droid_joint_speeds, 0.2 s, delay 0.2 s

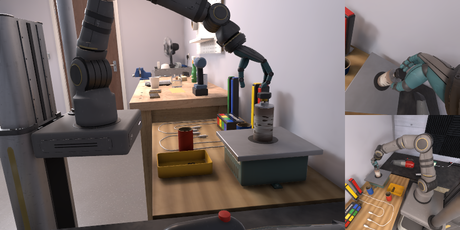R joints 38 16 38 104 -31 30 30, 550 -39 270, 0 0 -100, 98 -21 0, 45, tips 12 10 105, 17 68 105, 3 68 105. Torso joints 560. Base. Camera 334 -767 365, -4 97 -24, 100 2 -5

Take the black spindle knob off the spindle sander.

[-0.44, 0.17, -0.29, -0.28, -0.37, 0.52, 0.99, 0.43, 0.000, 0.000, 0.000, 0.000, 0.000, 0.000, 0.000, 0.000, 0.000, 0.000, 0.000, 0.000, 0.00]
